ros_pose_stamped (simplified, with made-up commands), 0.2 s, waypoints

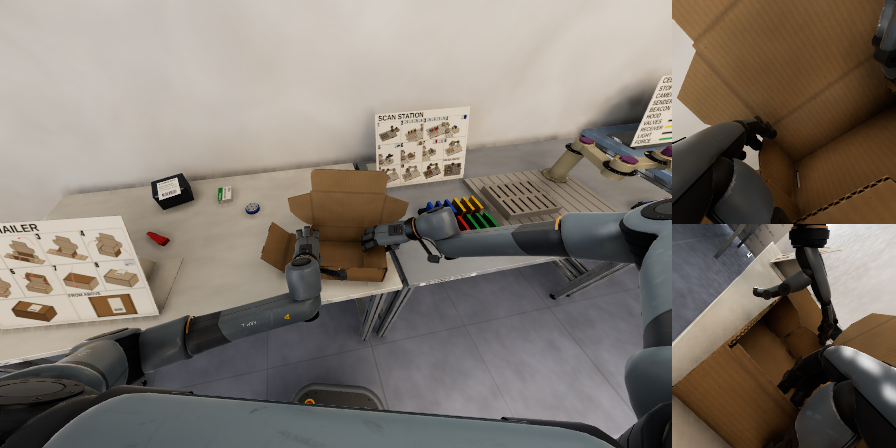R 548 -104 56, 24 16 -96, -3 99 16, 50, tips 17 18 124, 27 86 125, 6 84 125, -15 72 121. L 500 99 57, 25 4 -97, -95 -17 -25, 96, tips 17 35 108, 32 -128 108, 6 -129 109, -20 -129 106. Base. Head 4 50. Camera 125 5 666, 65 4 -76, 6 -100 0
right_pose: {position: {x: 0.5479, y: -0.1039, z: 0.0561}, orientation: {x: -0.004, y: 0.989, z: 0.082, w: 0.122}}
right_gripper: {position: 0.0505}
right_thumb: {thumb_x: 0.0169, thumb_y: 0.0182, thumb_z: 0.1238}
right_index: {index_x: 0.0272, index_y: 0.0864, index_z: 0.1248}
right_middle: {middle_x: 0.0056, middle_y: 0.0840, middle_z: 0.1249}
right_ring: {ring_x: -0.0149, ring_y: 0.0724, ring_z: 0.1209}
left_pose: {position: {x: 0.5001, y: 0.0993, z: 0.0571}, orientation: {x: -0.762, y: 0.636, z: -0.083, w: 0.095}}
left_gripper: {position: 0.0960}
left_thumb: {thumb_x: 0.0168, thumb_y: 0.0347, thumb_z: 0.1077}
left_index: {index_x: 0.0316, index_y: -0.1281, index_z: 0.1083}
left_middle: {middle_x: 0.0056, middle_y: -0.1294, middle_z: 0.1092}
left_ring: {ring_x: -0.0203, ring_y: -0.1290, ring_z: 0.1055}
base: {forward: 0.0000, left: 0.0000, turn_left: 0.000}
head: {pan: 0.065, tilt: 0.868}

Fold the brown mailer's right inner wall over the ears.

right_pose: {position: {x: 0.5490, y: -0.1057, z: 0.0459}, orientation: {x: -0.007, y: 0.989, z: 0.051, w: 0.141}}
right_gripper: {position: 0.0483}
right_thumb: {thumb_x: 0.0169, thumb_y: 0.0199, thumb_z: 0.1238}
right_index: {index_x: 0.0270, index_y: 0.0861, index_z: 0.1248}
right_middle: {middle_x: 0.0056, middle_y: 0.0837, middle_z: 0.1249}
right_ring: {ring_x: -0.0154, ring_y: 0.0767, ring_z: 0.1209}
left_pose: {position: {x: 0.4992, y: 0.1001, z: 0.0508}, orientation: {x: -0.764, y: 0.636, z: -0.073, w: 0.083}}
left_gripper: {position: 0.0957}
left_thumb: {thumb_x: 0.0166, thumb_y: 0.0353, thumb_z: 0.1068}
left_index: {index_x: 0.0312, index_y: -0.1282, index_z: 0.1083}
left_middle: {middle_x: 0.0056, middle_y: -0.1221, middle_z: 0.1132}
left_ring: {ring_x: -0.0206, ring_y: -0.1291, ring_z: 0.1055}
